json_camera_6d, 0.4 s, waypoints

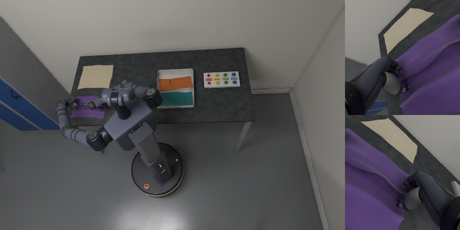R -608 -79 2049, 10 45 89, 7 -89 45, 21, tips 15 22 124, 15 71 125, 6 44 75, -10 40 66, -22 39 59. L -833 -84 2075, 10 46 88, -7 89 -45, 20, tips 15 -22 125, 15 -71 125, 7 -43 74, -10 -40 66, -21 -39 59. Base. Camera 1734, -9 -46 -88
{"right": {"position": [-0.608, -0.079, 2.049], "rotation": [-0.993, -0.019, 0.116, 0.069, -0.892, 0.448], "gripper": 0.021, "thumb": [0.015, 0.022, 0.124], "index": [0.015, 0.071, 0.125], "middle": [0.006, 0.044, 0.075], "ring": [-0.010, 0.040, 0.066], "little": [-0.022, 0.039, 0.059]}, "left": {"position": [-0.833, -0.084, 2.075], "rotation": [0.993, 0.015, -0.118, -0.067, 0.888, -0.454], "gripper": 0.020, "thumb": [0.015, -0.022, 0.125], "index": [0.015, -0.071, 0.125], "middle": [0.007, -0.043, 0.074], "ring": [-0.010, -0.040, 0.066], "little": [-0.021, -0.039, 0.059]}, "base": [0.000, 0.000, 0.000]}

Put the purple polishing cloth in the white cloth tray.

{"right": {"position": [-0.608, -0.079, 2.049], "rotation": [-0.993, -0.019, 0.116, 0.069, -0.892, 0.447], "gripper": 0.015, "thumb": [0.015, 0.026, 0.124], "index": [0.015, 0.067, 0.125], "middle": [0.006, 0.043, 0.075], "ring": [-0.010, 0.040, 0.065], "little": [-0.021, 0.039, 0.059]}, "left": {"position": [-0.833, -0.084, 2.075], "rotation": [0.993, 0.016, -0.117, -0.068, 0.888, -0.455], "gripper": 0.012, "thumb": [0.015, -0.028, 0.125], "index": [0.015, -0.066, 0.125], "middle": [0.007, -0.043, 0.074], "ring": [-0.010, -0.041, 0.067], "little": [-0.021, -0.039, 0.059]}, "base": [0.000, 0.000, 0.000]}
